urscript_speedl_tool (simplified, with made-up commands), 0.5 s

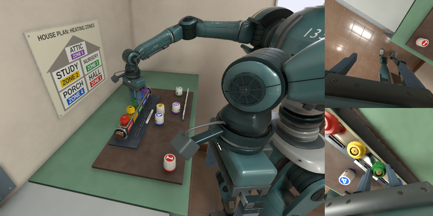R -130 415 708, 0 100 0, -73 0 68, 35. L 106 284 175, 0 100 0, -7 0 100, 110. Base. Camera 520, 0 54 84, 100 0 0

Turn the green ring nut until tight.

right: speedl(in_tool([0.000, 0.000, 0.000, 0.00, 0.00, 0.00]), a=5)
right: rq_move(150)
left: speedl(in_tool([0.000, 0.000, 0.000, 0.00, 0.00, 0.00]), a=5)
left: rq_move(0)
set_base([0.000, 0.000, 0.000])
